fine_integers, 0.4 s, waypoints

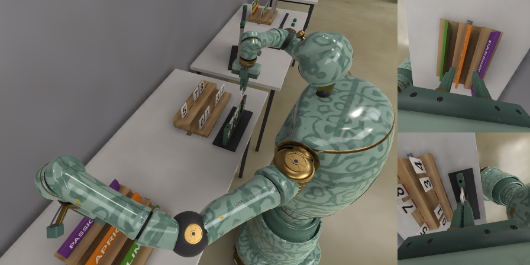R 406 -158 1038, 0 0 -100, -99 -15 0, 3. L 476 603 1063, 1 -1 -100, 99 15 1, 40. Base. Camera 89 668 1695, 38 -56 -74, -83 -55 -1
40609,-15808,103829,-23770,20527,-56,282,47605,60253,106339,20325,23690,-29,4010,0,0,0

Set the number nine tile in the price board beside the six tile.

40579,-15652,100332,-23734,20528,62,0,47615,60246,106339,20324,23690,-29,4010,6,5,-3
